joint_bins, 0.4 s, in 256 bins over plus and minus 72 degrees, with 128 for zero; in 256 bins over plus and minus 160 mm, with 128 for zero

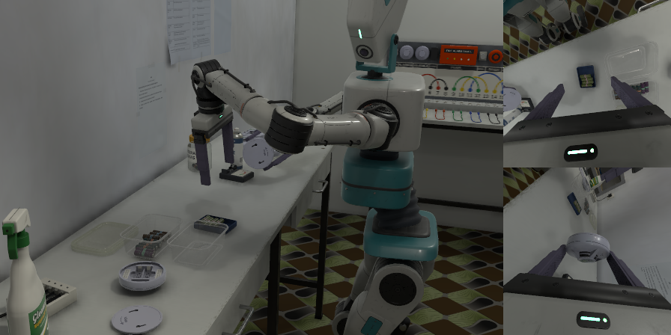R joints 74 83 -100 131 -23 6 -149, 428 -131 120, 51 80 -31, 56 -4 83, 102. L joints 105 61 -87 100 110 -99 31, 438 278 187, -3 -19 -98, 20 96 -20, 116. Torso joints 368. Base. Camera 0 1657 648, 23 -92 -30, -97 -25 2

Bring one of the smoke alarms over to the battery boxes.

81 106 170 125 149 122 120 183 123 128 132 129 136 136 89 231 128 128 128 128
